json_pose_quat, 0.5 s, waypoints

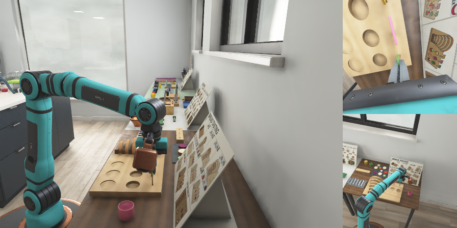R 524 -458 87, 0 0 -100, 93 -36 0, 3. Base. Camera 318 -1196 520, 34 90 -27, 94 -35 1
{"arm": {"position": [0.524, -0.458, 0.087], "rotation": [0.001, 0.826, 0.564, 0.001], "gripper": 0.003}, "base": [0.000, 0.000, 0.000]}

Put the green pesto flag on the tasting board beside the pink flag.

{"arm": {"position": [0.524, -0.458, 0.082], "rotation": [-0.002, 0.826, 0.564, -0.002], "gripper": 0.043}}
